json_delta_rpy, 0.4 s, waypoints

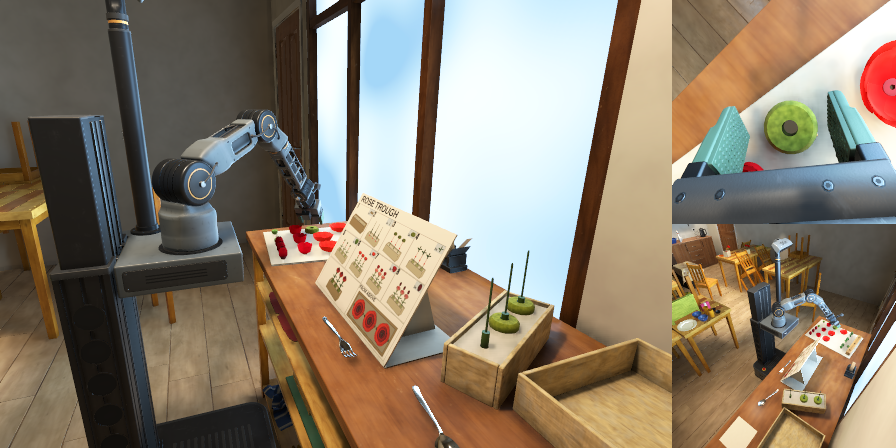R 519 451 63, 34 54 -77, 84 -54 0, 71. Base. Camera 94 -1040 500, 32 90 -28, 94 -33 0

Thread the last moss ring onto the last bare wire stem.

{"arm": {"position": {"x": 0.5, "y": 0.5, "z": -30.3}}}
